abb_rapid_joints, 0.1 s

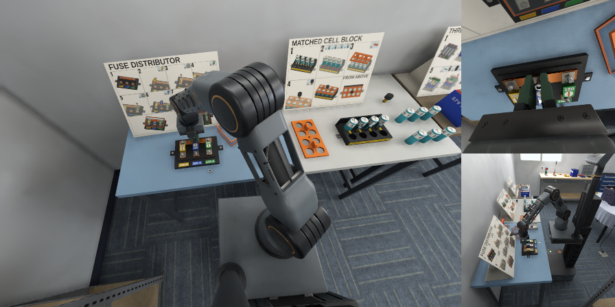R joints -37 34 98 0 48 32, 442 284 52, -1 0 -100, 7 -100 0, 12. Torso joints 498. Base. Head -4 60. Camera 6 162 649, 50 -3 -87, -7 -100 0
MoveAbsJ [-36.6,34.1,98.5,0.3,47.9,32.4], vmax, fine, tool0;
g_MoveTo 12.2;
Set_torso [498.5];
Set_base [0.0,0.0,0.0];
Set_head [-3.9,60.0];

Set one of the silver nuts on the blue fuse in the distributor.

MoveAbsJ [-36.6,34.9,98.6,0.3,46.9,32.4], vmax, fine, tool0;
g_MoveTo 0.0;
Set_base [0.1,0.0,0.0];
Set_head [-3.8,60.0];
